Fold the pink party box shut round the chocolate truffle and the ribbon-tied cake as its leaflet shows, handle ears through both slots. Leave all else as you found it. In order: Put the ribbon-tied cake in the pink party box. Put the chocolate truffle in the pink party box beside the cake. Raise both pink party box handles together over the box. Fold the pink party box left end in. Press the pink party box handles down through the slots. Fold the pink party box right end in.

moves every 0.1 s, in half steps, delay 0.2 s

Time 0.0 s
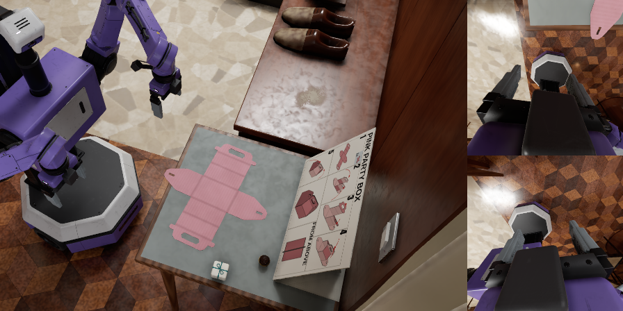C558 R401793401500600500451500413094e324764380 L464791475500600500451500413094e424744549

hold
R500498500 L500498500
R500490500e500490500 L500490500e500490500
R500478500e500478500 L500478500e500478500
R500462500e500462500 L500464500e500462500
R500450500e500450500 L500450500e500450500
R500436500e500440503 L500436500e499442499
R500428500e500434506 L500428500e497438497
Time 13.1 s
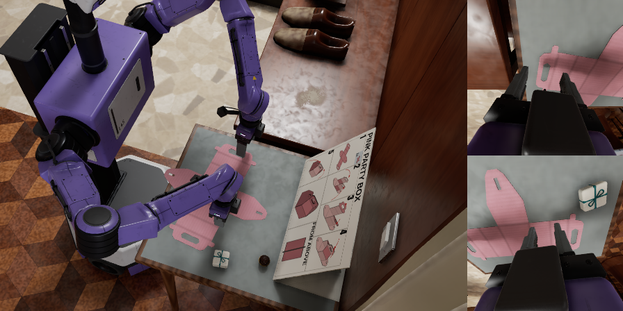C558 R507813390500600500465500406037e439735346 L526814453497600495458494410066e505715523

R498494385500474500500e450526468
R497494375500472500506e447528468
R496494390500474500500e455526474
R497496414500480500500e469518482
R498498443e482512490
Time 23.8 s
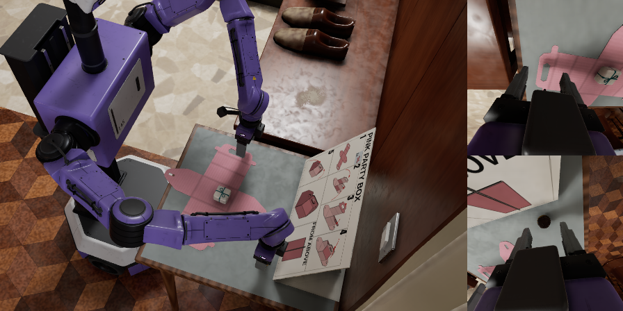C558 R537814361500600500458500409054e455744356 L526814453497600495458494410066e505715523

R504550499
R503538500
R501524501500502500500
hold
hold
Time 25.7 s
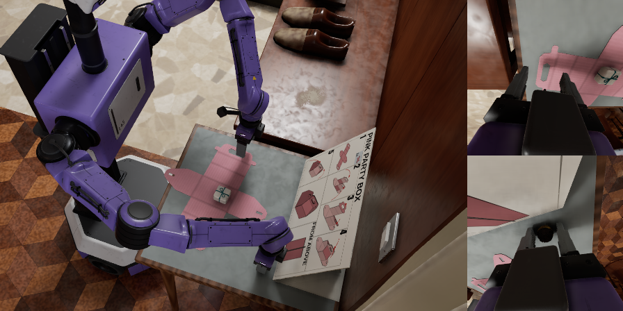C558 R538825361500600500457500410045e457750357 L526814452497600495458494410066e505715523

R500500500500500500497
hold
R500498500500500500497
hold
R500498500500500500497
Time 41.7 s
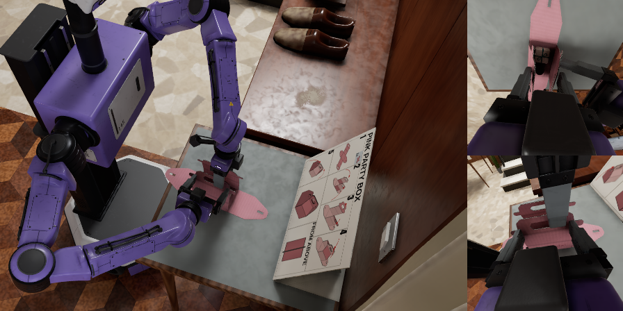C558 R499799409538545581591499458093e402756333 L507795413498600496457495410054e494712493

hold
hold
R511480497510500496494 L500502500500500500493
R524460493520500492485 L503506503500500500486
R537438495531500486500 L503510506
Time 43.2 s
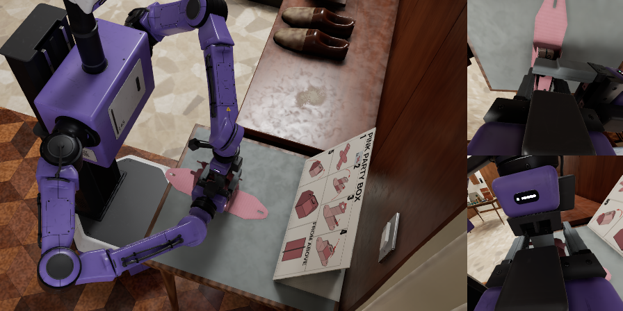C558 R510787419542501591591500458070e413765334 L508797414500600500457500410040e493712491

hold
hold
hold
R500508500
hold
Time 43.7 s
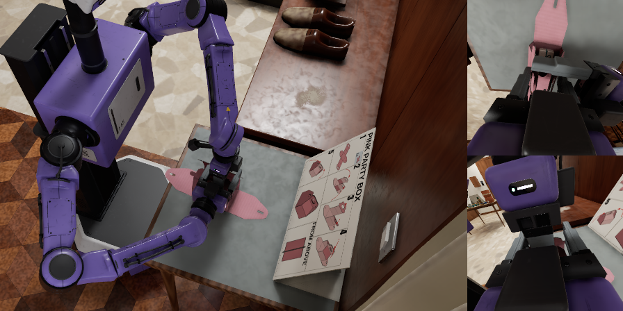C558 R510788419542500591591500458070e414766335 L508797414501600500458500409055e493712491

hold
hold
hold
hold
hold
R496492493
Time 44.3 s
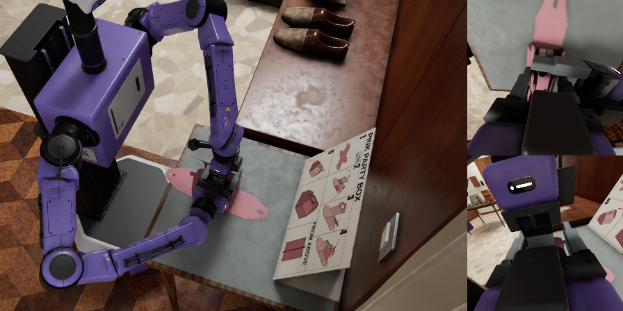C558 R510788419542500591591500458070e414767335 L508797414501600500458500409055e493712491

R493482487 L501500501500500500460
R492478486 L501500501500500500460
L500500500500500500462
hold
L500500500
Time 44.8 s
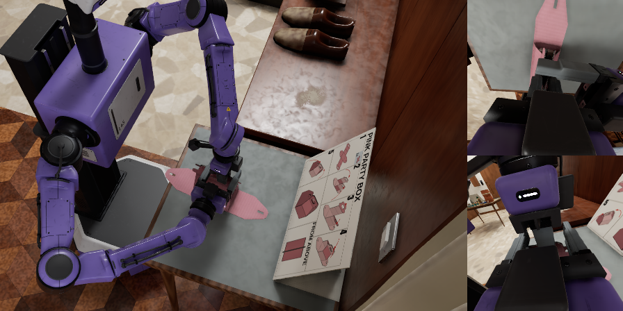C558 R510786418542500591591500458070e413765334 L508797414501600500458500409016e493712491

hold
R500500497499500501500
R492500483493500504500 L500502500
R484504466484500507500 L500506500
R471514447476500512500 L500514500
R457526436469500514500 L499518501
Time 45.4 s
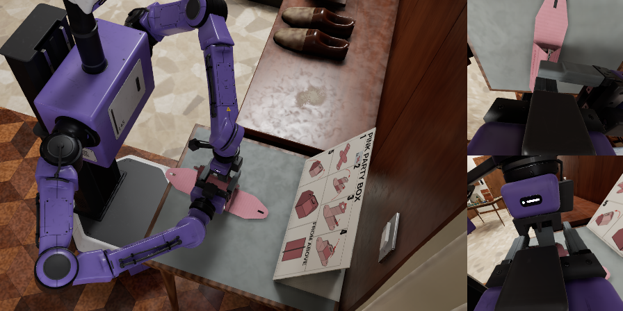C558 R509786417542501591591500458070e412765334 L508797414500600500458500409003e493712491

R446544424461500518500 L499524501
R438560418457500519500 L499530501
R435574415454500522500 L499534501
R436578420457498522500 L499538501
R448570431463498519500
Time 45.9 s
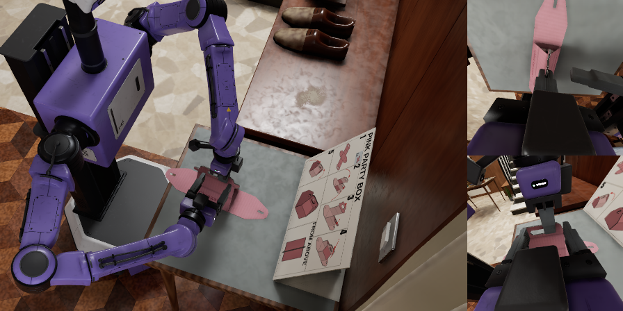C558 R501790406542522588590499457070e401759333 L508798414501600499458499409003e493712491

R461556448473498515500
R478536466481500510500
hold
hold
hold
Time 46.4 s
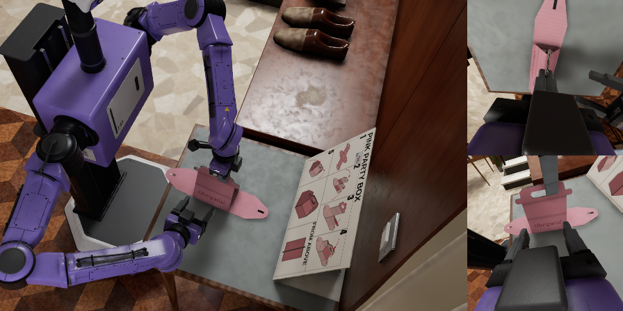C558 R491802394538545581591499458070e391759335 L508798414502600498458499409004e493712491

hold
hold
hold
hold
R504504496
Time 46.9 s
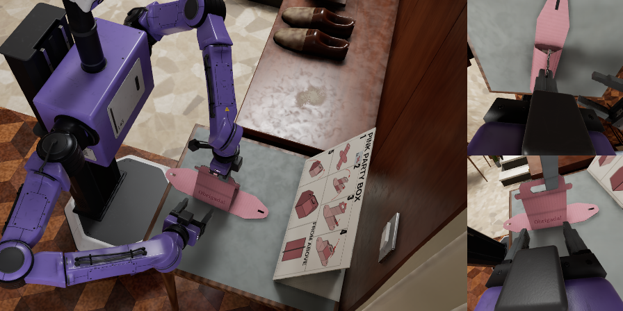C558 R491803393537547580591499458070e390759335 L509799415503600499458501409003e493712491

R506506492 L494532494500502506500
hold
hold
hold
hold
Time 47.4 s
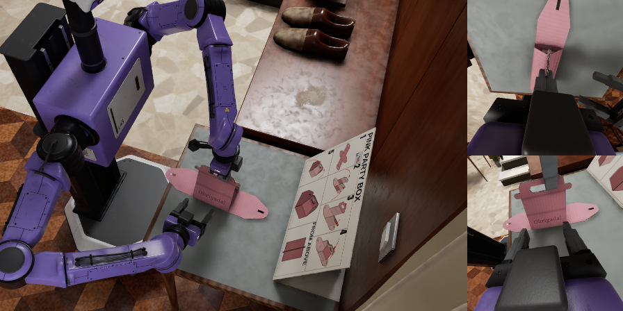C558 R491803393537547580591499458070e390759335 L509799415503600500458501409003e493712491

L497514497
L497500500
L499496501493502510500
L499498504486500511500
L500500508474500517500e541506560
L500502511464500521500
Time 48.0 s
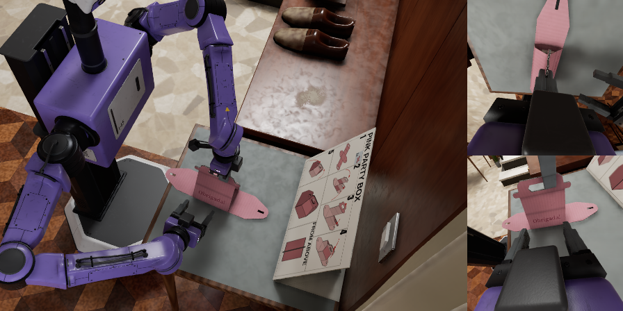C558 R491804392537547580591500458070e390759335 L508799415502600499458500409003e493712492

L503502511456500523500
R501502501 L504504510454500525500
L504504507459500523500
L503506506464500521500
hold
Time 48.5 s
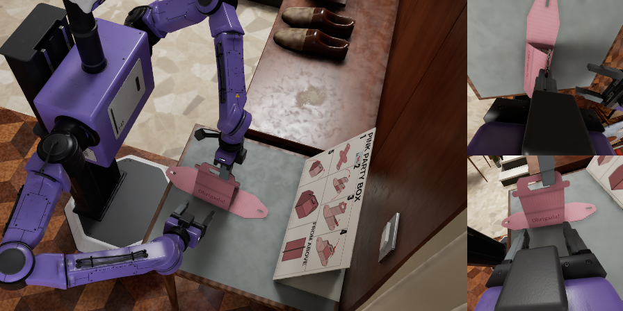C558 R491803392537547580591500458070e390758335 L509798416491597477459475412003e501713506

L499506501
L499508499
L497510497501500501500
hold
hold
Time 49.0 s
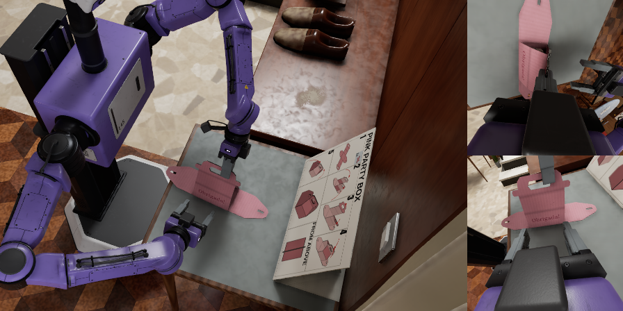C558 R491804392537547580591500458070e390758335 L509798417483591462461458418003e506718515

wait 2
L499510499507500499500
L499514499511500497500
R501500499 L499518499520500492500
L499520499528500489500
L499524496537500487500e469486424
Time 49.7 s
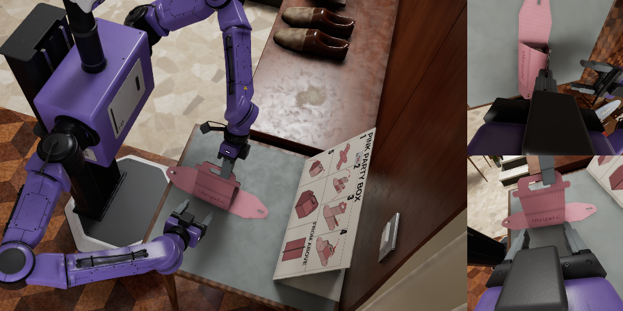C558 R491803392537547580591499458070e390758335 L509799416484592463461460417003e505717513

L497526494543500484500e463490410
L497528491544500482500
L497526494543500484500
L499522496536500485500
L499518499527500488500
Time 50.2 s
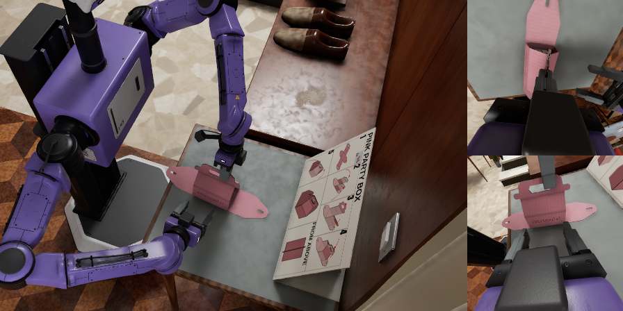C558 R491803392537547580591499458070e390758335 L509800415493598482458481411003e500714501

L499514499
hold
L500508500506500500500
hold
hold
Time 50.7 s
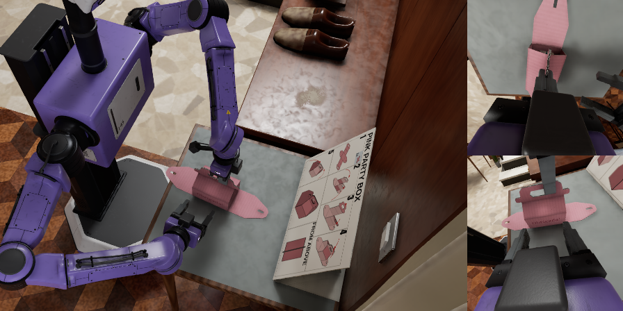C558 R491803392537547580591499458070e390758335 L508802415501600498457499410003e494713491

hold
hold
R495506489499500501497 L501492501501496501500
R488512476499500501492 L501476501501490501500
R475520454497502503500 L501452501501482501500
R463528436494504503492 L500438500501476501500
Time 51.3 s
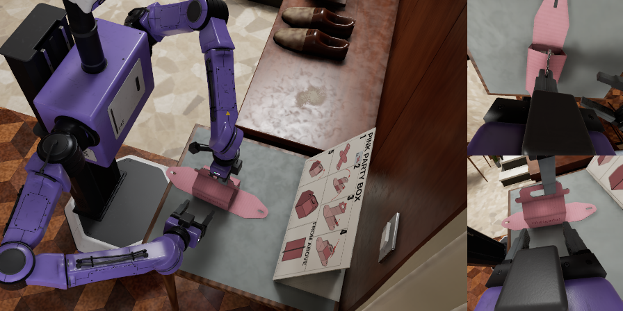C558 R491803392537547580591500458067e390758335 L508802415501600499457500410003e494713491

R451536417493506504500 L500438500500470500500e481474510
R445542406491508503492 L499448501500464500500
R444546404493508504500 L499462501500452500500
R448548409493508504494 L496474501500440500500
R456544426493508504500 L496482501500426500500
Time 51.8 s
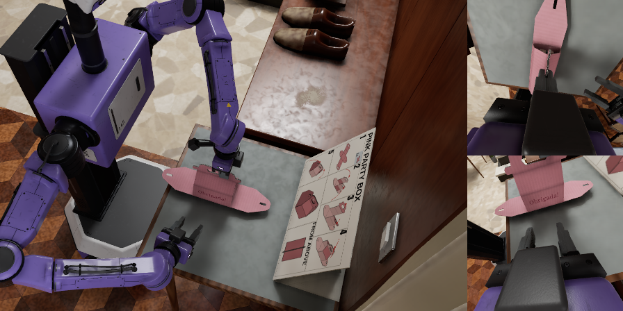C558 R485809380539551577590500455046e382759337 L508793415501600500471500404003e491709492

R464538443494508503494 L491484503500416500500
R477532467496508501500 L491486503500410500500e461476488
R483526486497508503494 L490488504500406500500e459478489
R487522501499508501500 L490490504500406500500
R489518508499510501495 L490492504500408500500
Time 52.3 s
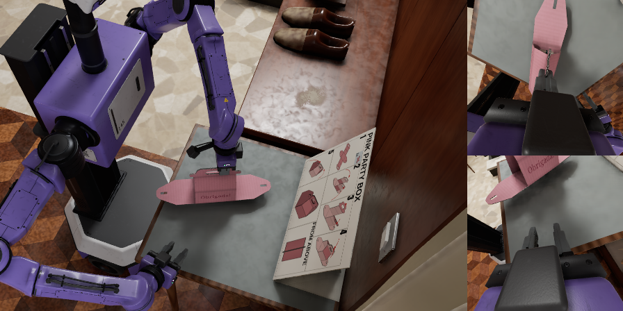C558 R477816366542554573587500451034e375759339 L507789415501600500517500401003e484704490

R486516514500510500500e479494510 L490492504500414500500e473488492
R486514514500510500497 L491494503500424500500e483492497
R487512515500510500500 L494496503500440500500e492494500
R491510514500508500500 L497498503500458500500
R497510517500506500500 L497498503500474500500
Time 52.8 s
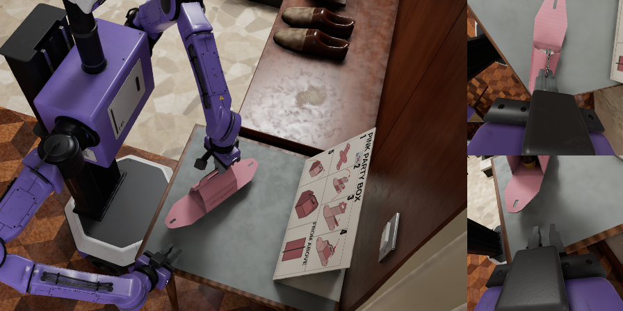C558 R474820367546555570584500446020e372759341 L505787416500600500568500427003e478701489

R502508520
R514506529 L499500501
R523504539 L500504500
R530502543 L500508500
R530502543 L500512500
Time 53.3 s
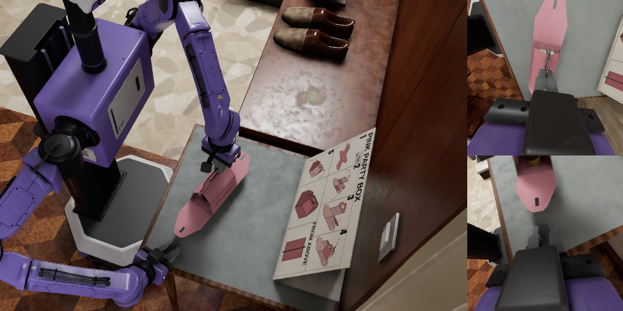C558 R474822371548555568582500442020e371758341 L505787416500600500581500442003e476700488

R525500534 L500522500
R518498527 L500534500
R511494517 L500546500
R508492514 L500554500e520520489
R507484510 L500552500e528522495
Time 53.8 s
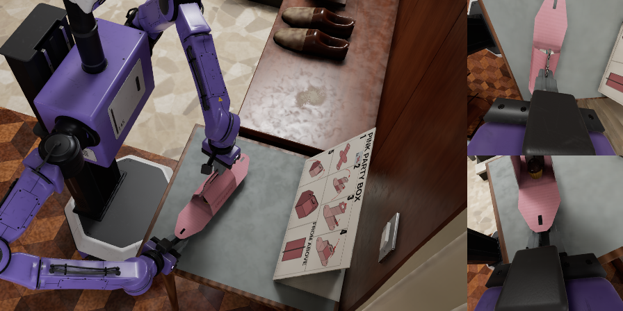C558 R479822378548555568582500442020e375759339 L505790416500600500581500442003e477701487

R507478510 L499548501e530522496
R510468513 L501540501
R512462519 L500532503
R518456524 L500524500
R523452533 L499522501
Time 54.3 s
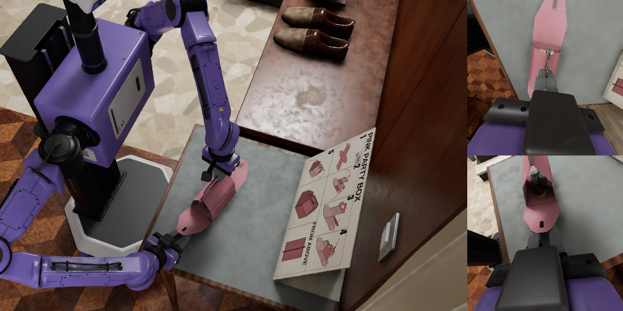C558 R480819380548555568582500442020e375759339 L505799416500600500581500442003e481705486

R532452542
R534456547
R536464549
R533472546 L501506501
R525482534
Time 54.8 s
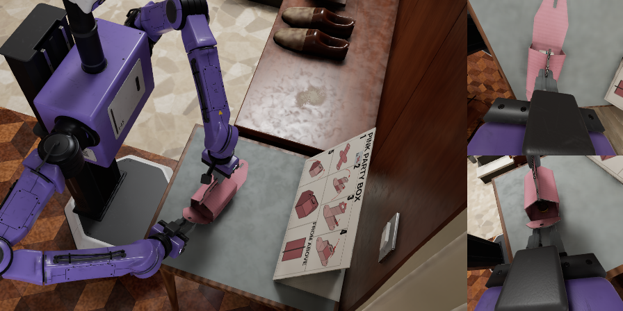C558 R484811386548555568582500442020e378759338 L505802416501600500581500442003e481706485

hold
hold
hold
hold
hold
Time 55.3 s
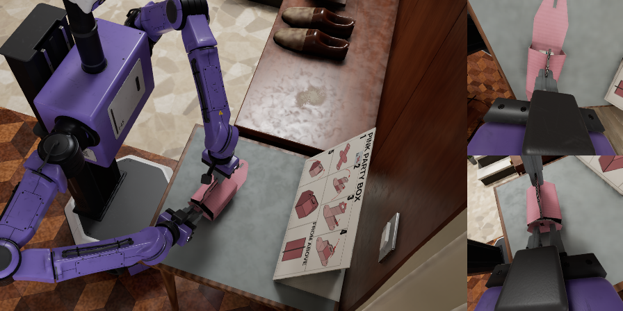C558 R489807392548555568582500442020e382759337 L505802416501600500581500442003e481706485

hold
R500500503
R499498504
hold
R499498504
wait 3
